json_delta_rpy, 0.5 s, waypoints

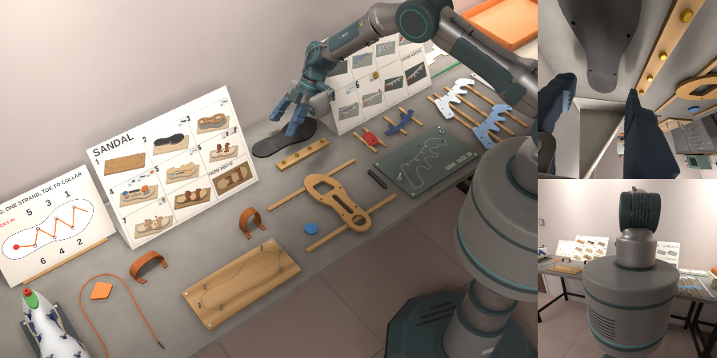R 535 475 79, -26 47 -84, -95 -28 14, 73. Base. Camera -701 938 1354, 63 -20 -75, -31 -95 0

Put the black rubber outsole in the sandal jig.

{"arm": {"position": {"x": 19.2, "y": 0.4, "z": -8.1}, "rotation": {"roll": -2.9, "pitch": -2.6, "yaw": 3.2}}}
